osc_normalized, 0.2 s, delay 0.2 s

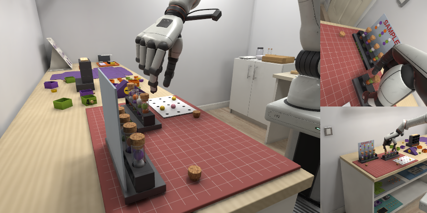R 689 -169 139, 9 -12 -99, 89 45 3, 33, tips 21 29 176, 22 104 178, 9 62 103, -14 57 90, -31 55 82. Camera 1007 302 277, -52 -78 -35, -83 56 -2

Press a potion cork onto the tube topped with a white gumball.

[-0.265, 0.051, -0.098, 0.066, 0.038, 0.003, 0.52, 0.000, 0.000, 0.000, 0.000, 0.000, 0.000, 0.000, 0.000, 0.000, 0.000, 0.000, 0.000, 0.005, -0.002, 0.007]
